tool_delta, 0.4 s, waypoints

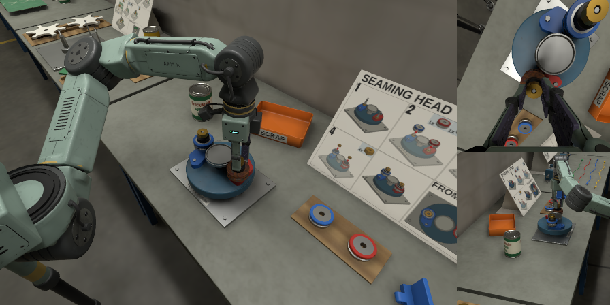R 16 450 418, 0 100 0, 24 0 97, 28. Base. Camera 596, -1 72 70, 100 2 0

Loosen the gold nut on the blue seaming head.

R501500500499500391490 B500500500
